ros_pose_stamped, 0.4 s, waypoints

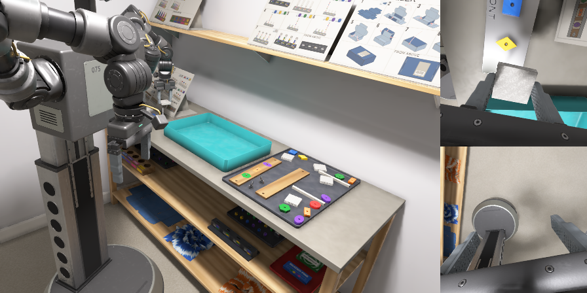R 418 -259 351, 1 0 -100, 13 -99 0, 110. L -121 683 147, 0 0 -100, 54 84 0, 55. Base. Camera 843 -765 733, -34 83 -44, 90 42 9
right_pose: {position: {x: 0.4181, y: -0.2590, z: 0.3509}, orientation: {x: 0.998, y: 0.066, z: 0.003, w: 0.000}}
right_gripper: {position: 0.1100}
left_pose: {position: {x: -0.1214, y: 0.6825, z: 0.1472}, orientation: {x: 0.284, y: 0.959, z: 0.001, w: 0.001}}
left_gripper: {position: 0.0549}
base: {forward: 0.0000, left: 0.0000, turn_left: 0.000}

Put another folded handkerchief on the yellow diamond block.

right_pose: {position: {x: 0.4201, y: -0.2600, z: 0.3495}, orientation: {x: 0.998, y: 0.066, z: 0.002, w: 0.000}}
left_pose: {position: {x: -0.1179, y: 0.6819, z: 0.1477}, orientation: {x: 0.284, y: 0.959, z: 0.000, w: -0.001}}
left_gripper: {position: 0.0489}
base: {forward: -0.0256, left: -0.0003, turn_left: 0.031}
